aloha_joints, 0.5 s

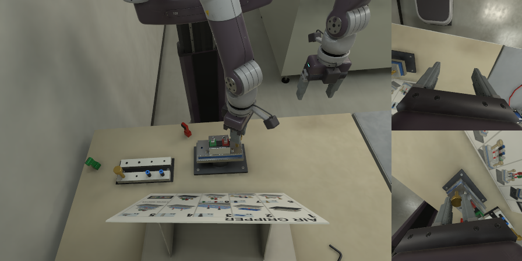R joints -29 58 22 71 0 29 156, 464 35 149, -1 0 -100, 79 -61 -1, 25. L joints 16 43 18 111 1 7 -23, 386 280 192, 1 0 -100, 12 99 0, 76. Torso joints 943. Base. Camera 837 -75 719, -59 -2 -81, 11 99 -10
[0.272, 0.748, 0.312, 1.945, 0.018, 0.129, -0.406, 0.81, -0.503, 1.018, 0.383, 1.231, 0.008, 0.512, 2.727, 0.26, 0.943, 0.000, 0.000, 0.000]

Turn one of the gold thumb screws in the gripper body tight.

[0.273, 0.748, 0.312, 1.946, 0.019, 0.128, -0.408, 0.81, -0.503, 1.016, 0.384, 1.232, 0.008, 0.512, 2.901, 0.42, 0.943, 0.000, 0.000, 0.000]
